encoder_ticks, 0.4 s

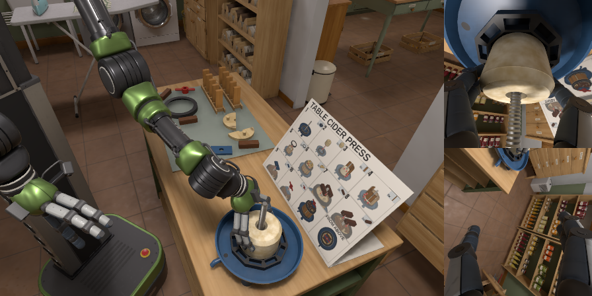R joints -8 -17 133 0 -106 0, 458 -170 288, 76 10 -64, 63 9 77, 126, tips 0 -75 146, 12 74 147, -12 74 147. L joints -18 28 48 -49 -67 -53, 703 113 107, 46 -6 -88, 13 99 0, 98, tips 0 57 146, 12 -58 147, -12 -57 147. Torso joints 815. Base. Camera 818 -306 773, -36 65 -67, 87 49 1
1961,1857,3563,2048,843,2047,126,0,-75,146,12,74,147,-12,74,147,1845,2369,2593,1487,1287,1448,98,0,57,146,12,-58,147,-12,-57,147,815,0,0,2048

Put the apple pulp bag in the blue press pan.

1961,1858,3562,2048,843,2047,126,0,-75,146,12,74,147,-12,74,147,1845,2370,2590,1487,1288,1450,115,0,69,145,12,-69,147,-12,-68,147,815,0,0,2048
